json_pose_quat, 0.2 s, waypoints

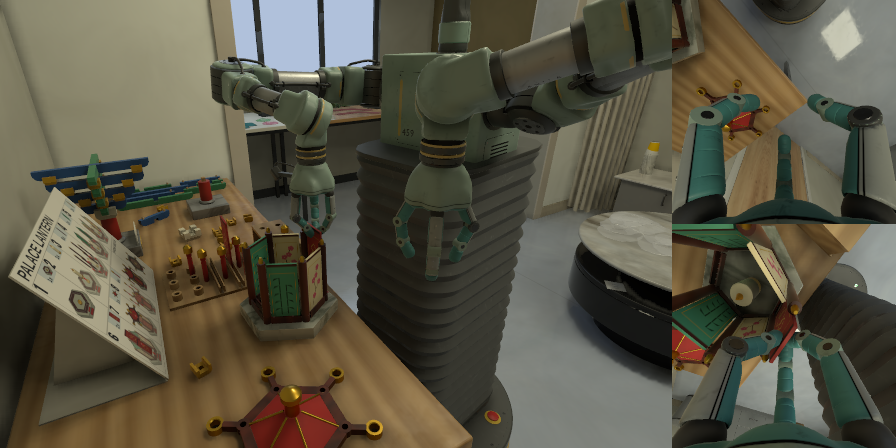R 371 -57 181, 0 0 -100, -99 12 0, 0, tips 0 -10 146, 5 5 145, -4 5 145. L 368 243 240, 0 0 -100, -92 39 0, 62, tips 0 39 147, 33 -20 147, -34 -19 147. Base. Camera 799 552 532, -57 -71 -41, -78 63 -2
{"right": {"position": [0.371, -0.057, 0.181], "rotation": [0.001, 0.663, -0.748, -0.001], "gripper": 0.000, "thumb": [0.000, -0.010, 0.146], "index": [0.005, 0.005, 0.145], "middle": [-0.004, 0.005, 0.145]}, "left": {"position": [0.368, 0.243, 0.240], "rotation": [0.001, 0.553, -0.833, 0.001], "gripper": 0.062, "thumb": [0.000, 0.039, 0.147], "index": [0.033, -0.020, 0.147], "middle": [-0.034, -0.019, 0.147]}, "base": [0.000, 0.000, 0.000]}

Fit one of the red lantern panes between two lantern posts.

{"right": {"position": [0.378, -0.058, 0.176], "rotation": [-0.002, 0.662, -0.750, 0.001], "gripper": 0.037, "thumb": [0.000, 0.020, 0.125], "index": [-0.026, -0.015, 0.114], "middle": [0.027, -0.016, 0.113]}, "left": {"rotation": [0.001, 0.553, -0.833, 0.000], "middle": [-0.035, -0.019, 0.147]}}
